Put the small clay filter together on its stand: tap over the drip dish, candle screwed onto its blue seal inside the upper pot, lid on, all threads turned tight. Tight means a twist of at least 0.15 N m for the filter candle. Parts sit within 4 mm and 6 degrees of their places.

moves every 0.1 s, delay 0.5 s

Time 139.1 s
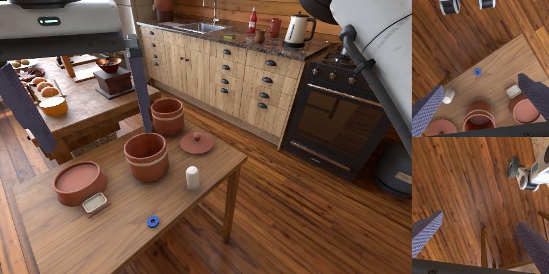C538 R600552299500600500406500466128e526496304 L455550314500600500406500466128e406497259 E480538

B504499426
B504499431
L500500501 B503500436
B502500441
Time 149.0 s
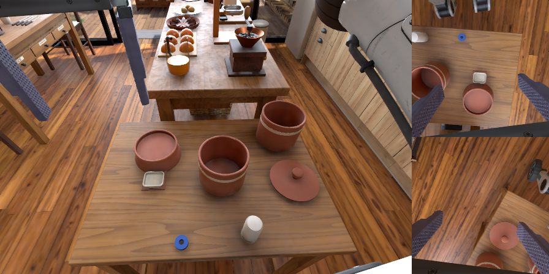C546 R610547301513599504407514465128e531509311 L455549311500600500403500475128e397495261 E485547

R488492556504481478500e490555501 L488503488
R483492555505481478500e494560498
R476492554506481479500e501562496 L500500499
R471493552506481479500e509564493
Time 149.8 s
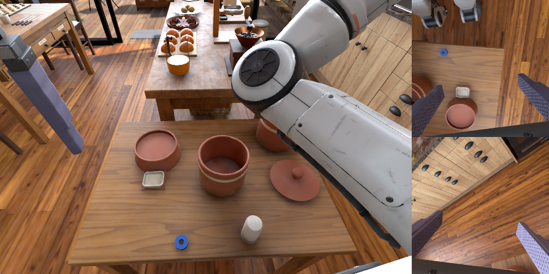C547 R610537351562569538471564429128e517542310 L436554291500600500403500475128e379500244 E485547

R462505539507481479500e513541476
R462507536507481479500
R461511533507481479500
R460514530507480479500
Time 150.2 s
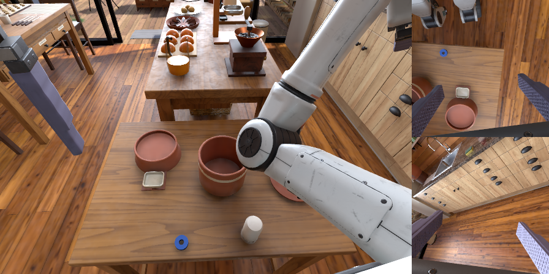C547 R596535373566544561514573433128e523570306 L436554291500600500403500475128e379500244 E485547

R459516526506480480500
R460518523506480481500
R460519520506479481500
R460520516506478481500e556514487
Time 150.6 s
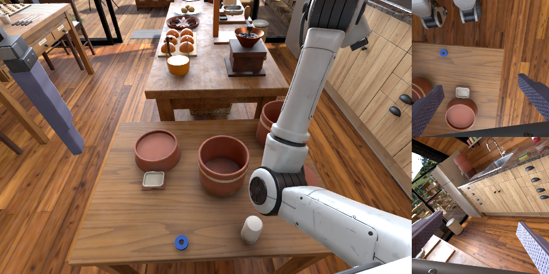C547 R581537389557520580550569447128e529589296 L436554291500600500403500475128e379500244 E485547

R462519512505478482500e571505493
R465518509505478482488e587489501
R469518506504479482500e594471506
R473519504503480482500e584457510
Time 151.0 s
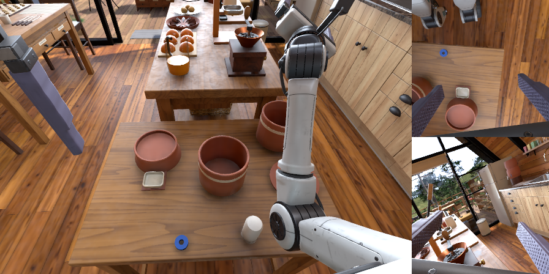C547 R560545403530496595584549476128e541601286 L436554291500600500403500475128e379500244 E485547

R476518501501479482500e569449512
R478518499500479481479e556444513
R481517496499479480476e545439514
R483517493498479479500
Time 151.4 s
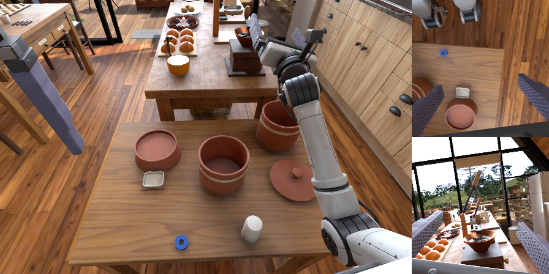C547 R543554409494484599597524509128e570603282 L436554291500600500403500475128e379500244 E485547

R484514490497481480488
R485512489497483481500
R486510488497484482488e507450513
R485510486496484481500e502455511
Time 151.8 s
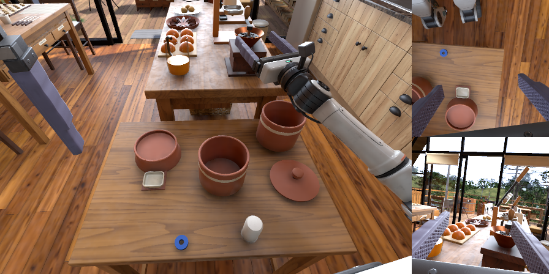C547 R531563409460488591592498540104e599584287 L436554291500600500403500475128e379500244 E485547

R483512484495485480488e497461511
R482514482495485478500e492464513
R481514481494485477488e487467515
R482515480494485475500e483468516 Le500498500
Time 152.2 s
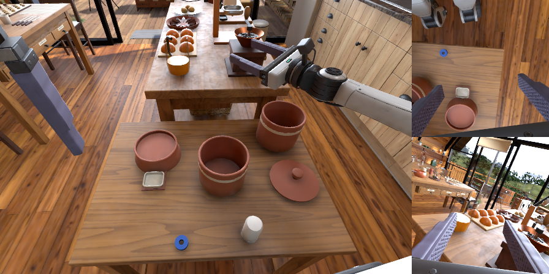C547 R523570405435507576572475565080e610559293 L436554291500600500403500475128e379500244 E485547

R482517478495486474488
R482519476494486474500
R483521475494487475500
R483525473493487475500
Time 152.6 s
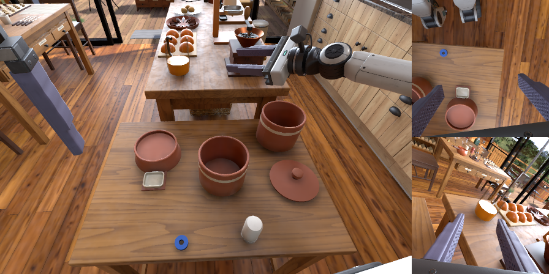C547 R517574399425528560550463579056e609542298 L436554291500600500403500475128e379500244 E485547

R484528470493486475500
R486529468493486476500e460484515
R488529466493486476500e458486513
R492528467494487477500e458491512
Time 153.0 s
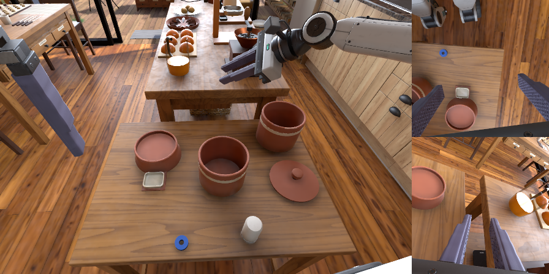C547 R508583388433564537511459590032e600530305 L436555291500600500403500475128e379500244 E485547

R495528470494487478500e459496510
R499525475495489481500e463499508
R501521479497491483500
R502515485498493487500
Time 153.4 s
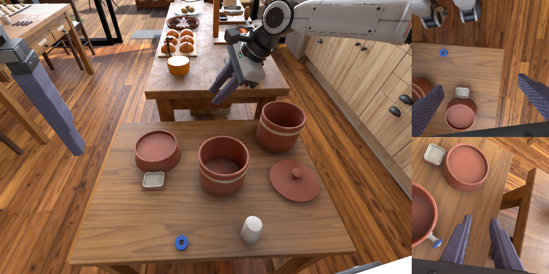C547 R501594375456588517478471593032e584522312 L436554291500600500403500475128e379500244 E485547

R501510489498495491500
R502506494499498495500
R501502498
hold
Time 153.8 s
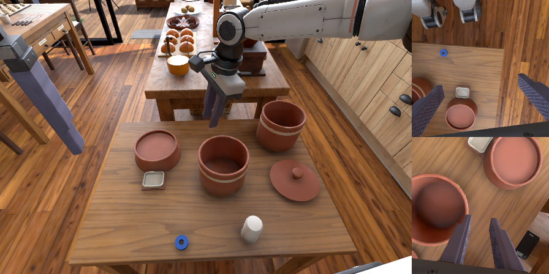C547 R499606362485599503454490588032e567519317 L436554291500600500403500475128e379500244 E485547

hold
R499511500
R498523500
R499531500
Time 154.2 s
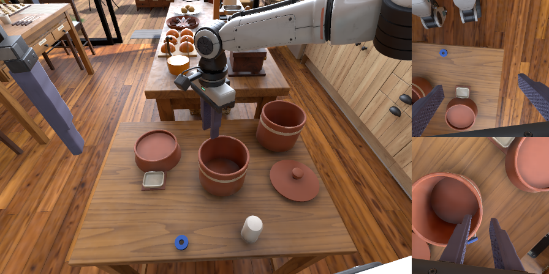C547 R499611357500600500446500584032e559520318 L436554291500600500403500475128e379500244 E485547

R500531501e494515503
R500526500e494511502
R500519500500500500468
R500511500
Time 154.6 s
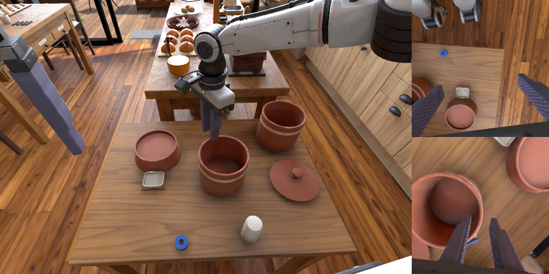C546 R499614357500600500446500584032e559521318 L436554291500600500403500475128e379500244 E485547

R500504500
hold
hold
hold
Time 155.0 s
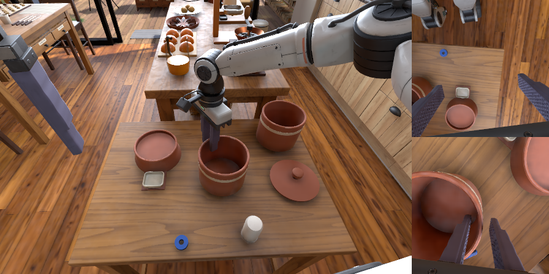C547 R499626357500600500446500584032e556527319 L436554291500600500403500475128e379500244 E485547

hold
hold
hold
R500494500500495500500
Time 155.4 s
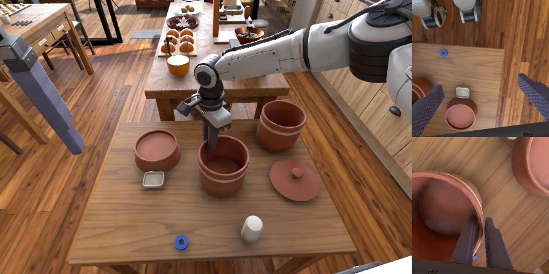C547 R499628357500600500446500584015e556529320 L436554291500600500403500475128e379500244 E485547

R500488500500488500500
R499483501500480500500
R498480500499473499500
R497478499498471498500
R498480499498471498500e495494500
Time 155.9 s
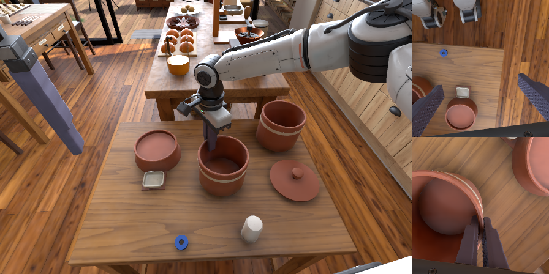C547 R499628357500600500445500584008e556529320 L436554291500600500403500475128e379500244 E485547

R497483499499470498500e495496500
R497484498499470498500e495497500
R496484499499471498500e493496500
R495484500499471497500e492496499
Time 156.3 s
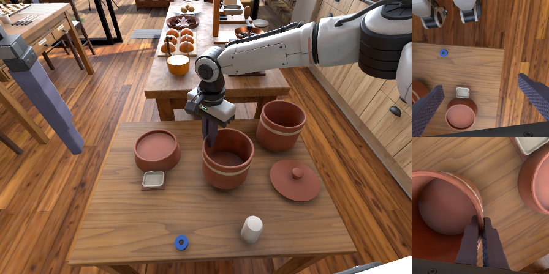C547 R498623357499600502420498560008e558527319 L436554291500600500403500475128e379500244 E485547

R493486499500471497500e489497500
R493486499500470497500e491497499
R492487499500470498500e490499500
R491488500501471498500e489499500
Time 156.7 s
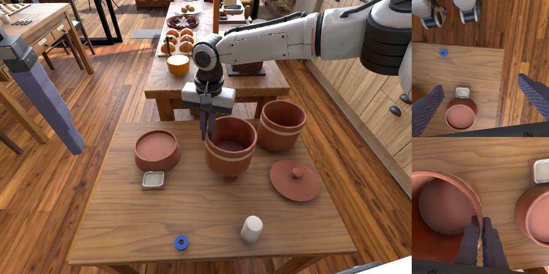C547 R497617357498600500403498524008e559526319 L436554291500600500403500475128e379500244 E485547

R490489499501471498500e489497499
R490489499501470497500e486497499
R488490500502470497500e485498499
R488492500502471497500e487499498
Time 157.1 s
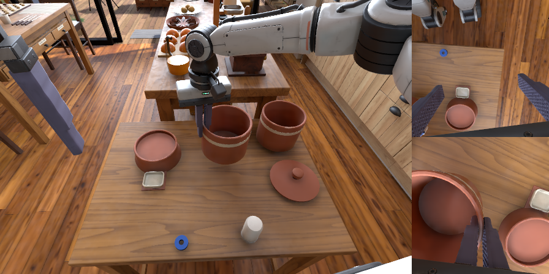C547 R494612357499600499404499472008e557525319 L436554291500600500403500475128e379500244 E485547

R488493500502471498500e489500498
R488494501502470498500e488500498
R486495501503470499500e488500498
R487496500503471499500e489500498
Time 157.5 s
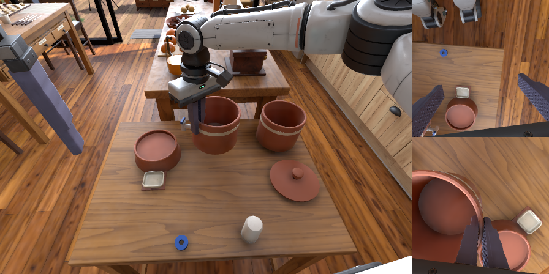C547 R489608357499600498426498432008e553526319 L436554291500600500403500475128e379500244 E485547

R487496500503471499500e489501498
R487496501503471499500e487501498
R487498501503470499500e489501497
R487498500503470500500e490500498
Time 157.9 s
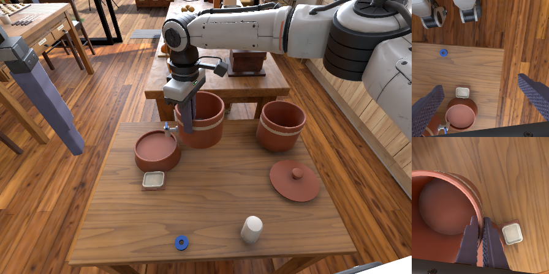C547 R483608357500600498464498407008e547528319 L436555291500600500403500475128e379500244 E485547

R486498500503470500500e490499497
R487498501503471500500e490500497
R487499501503471501500e492502498
R487500502502471501500e491504497
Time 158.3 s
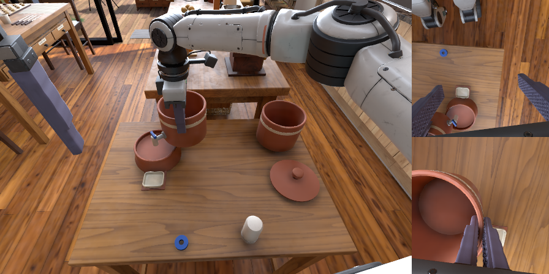C547 R478608357501600498509498400008e541529318 L436554291500600500403500475128e379500244 E485547

R488500502502472501500e491502497
R489499501502476501500e494502497
R493498501503486503500e500499501
R497497501e505497503 Le501500499
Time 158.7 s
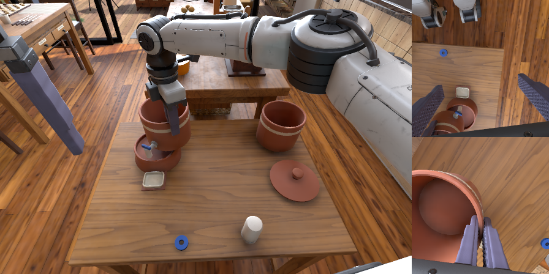C547 R472609356502600499553498415008e534531317 L436554291500600500403500475128e379500244 E485547

R499495502502500502500e507496502
R498495500502500503500e504496503
R499497500501499504500e505499502 Le499501501
hold
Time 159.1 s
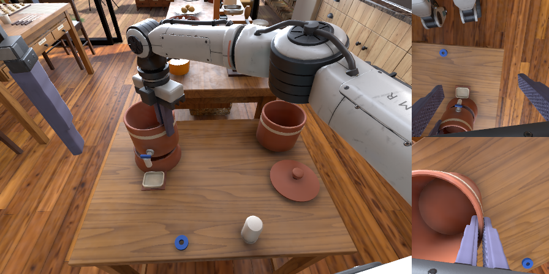C547 R468610356503600499582497442008e528534315 L436554291500600500403500475128e379499244 E485547

hold
hold
hold
R498496500502500503500
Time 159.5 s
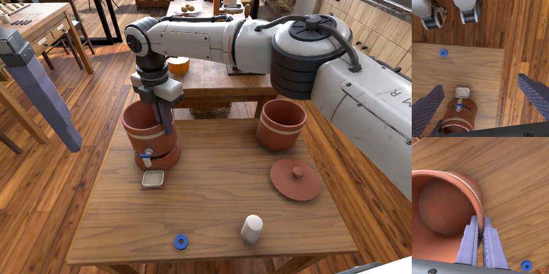C547 R467609357502600500583499444008e528532315 L436553291500600500403500475128e379499244 E485547

R498497501
R497500503502499504500
R497504503501498504500
R498508501
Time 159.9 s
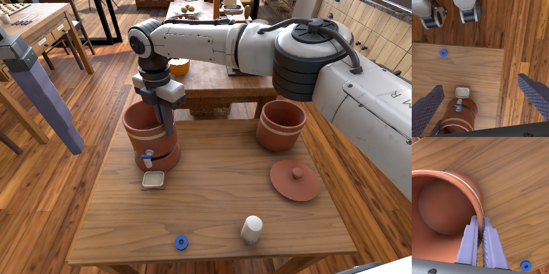C547 R468610357501600500583499444008e529534316 L436554291500600500403500475128e379500244 E485547

R499507501
R499504501502500501500
R500500501
hold
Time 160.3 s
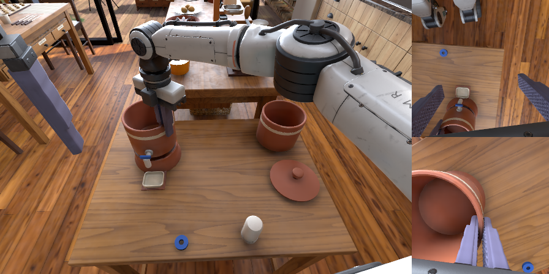C547 R467611357499600500583501445008e530534316 L436554291500600500403500475128e379500244 E485547

hold
hold
R499501500500500499516
hold
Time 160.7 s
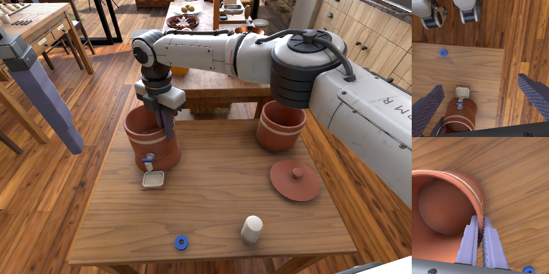C547 R467615357500600500584500446008e529537316 L436554291500600500403500475128e379500244 E485547

hold
hold
hold
hold
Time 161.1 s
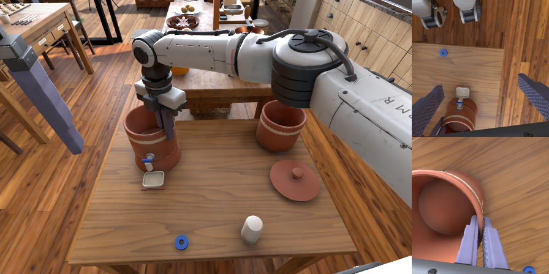C547 R467615357500600500584500446008e530537316 L436554291500600500403500475128e379500244 E485547

hold
hold
R500489500
R500476500e501486500
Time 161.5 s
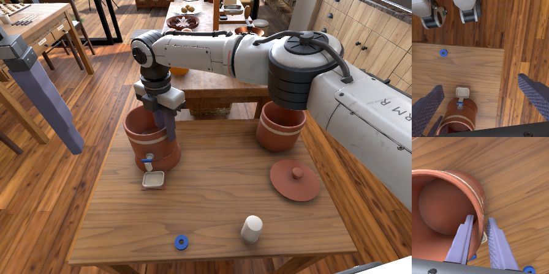C547 R467616357500600500584500446024e528537316 L436554291500600500403500475128e379500244 E485547

R501462496500501500500e503476501
R502457490500501500505e510473501 L500500500
R505472474500502500500e522478504
R508496458499502500510e530486506
R510516453499502500500
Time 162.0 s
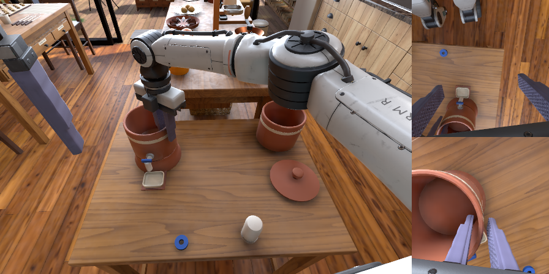C547 R467614357500600500584500446024e528536316 L436554291500600500403500475128e379500244 E485547

R510527454499503500506
R509534455499503499500
R508535457499503499506e508507502
R508535458499503500500
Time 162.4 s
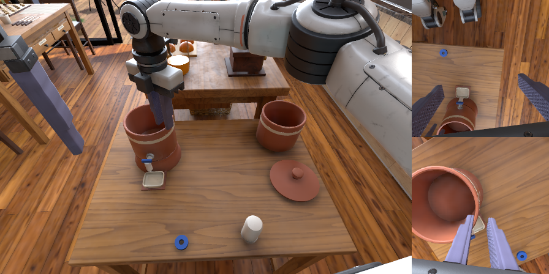C547 R468599352500600501583501444027e534526317 L436554291500600500403500475128e379500244 E485547

R508535459500502500504
R508535458500502500500
R508534457499503500500
R508531457499503500500e493512500
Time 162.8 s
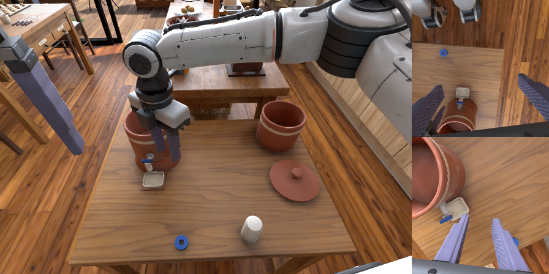C547 R471609332500600501581500441040e544527319 L436554291500600500403500475128e379500244 E485547

R508527458500502500500e490511499
R507519465500502500500e492510499
R505511475e493505499
R502504487e495502499
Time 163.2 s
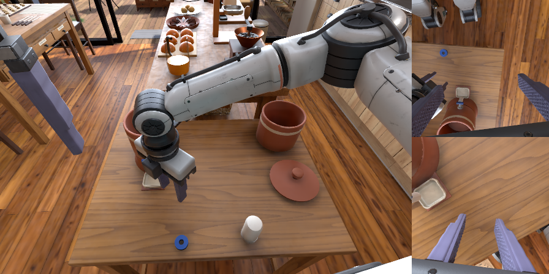C547 R475623315500600501579500438050e545531319 L436554291500600500403500475128e379500244 E485547

R501501496
hold
hold
hold
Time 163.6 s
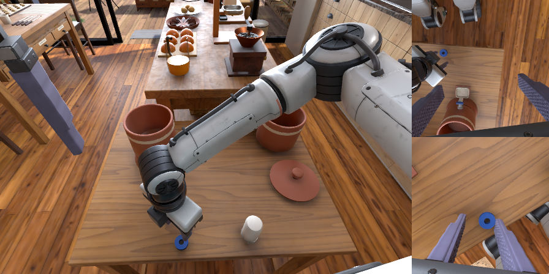C546 R478636295500600501576500435050e542536319 L436554291500600500403500475128e379500244 E485547

hold
R500507500
R500515500
R500520500
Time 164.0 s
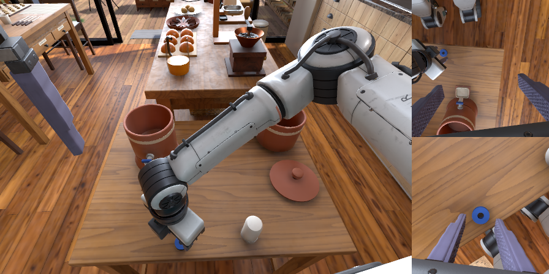C547 R479638292500600500576500435050e541537319 L436554291500600500403500475128e379500244 E485547

R501521501
R500518500
R500512500500500500460
R500507500500500500460
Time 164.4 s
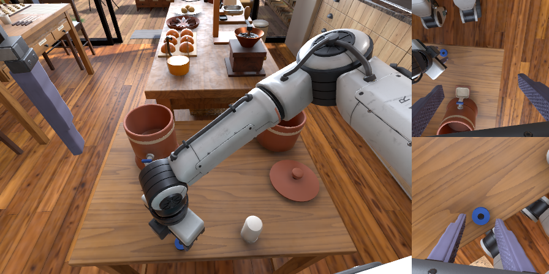C547 R479640292500600500576500435050e541538319 L436554291500600500403500475128e379500244 E485547

R500503500500500500460
R500501500500500500460
hold
hold
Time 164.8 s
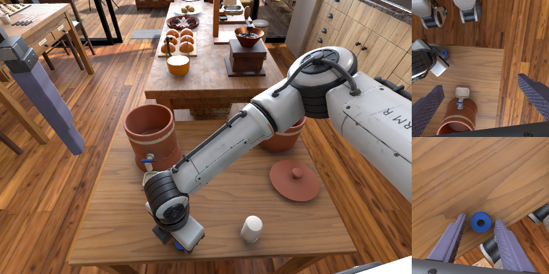C547 R479648292500600500576500435050e539544318 L436554291500600500403500475128e379500244 E485547

hold
hold
hold
R504493504
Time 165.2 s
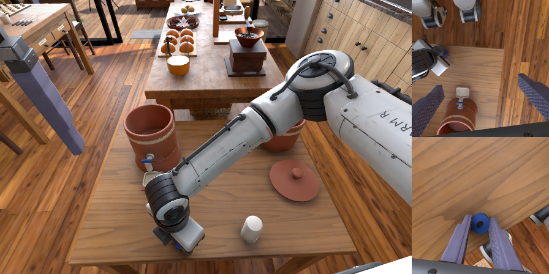C547 R479649292500600500576500435030e539545318 L436554291500600500403500475128e379500244 E485547

R509486510
R518481521e525481505
R526479530e534478504 Le500501501
R530477533e539480502
R531477534e540480499
R532478535
